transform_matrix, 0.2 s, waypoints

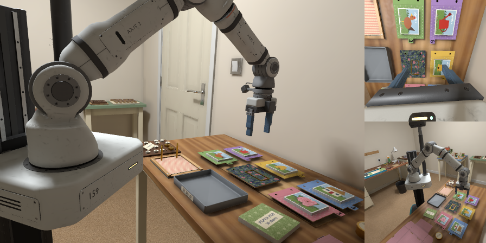R 479 467 159, 0 0 -100, 60 80 0, 88. Base. Camera 477 -403 363, -31 93 -22, 94 32 4
matrix: -0.801 0.598 0.002 0.479 0.598 0.801 -0.001 0.467 -0.002 0.001 -1.000 0.159; gripper: 0.088
base: 0.000 0.000 0.000

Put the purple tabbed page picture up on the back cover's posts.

matrix: -0.780 0.626 -0.002 0.459 0.626 0.780 0.007 0.515 0.006 0.004 -1.000 0.147
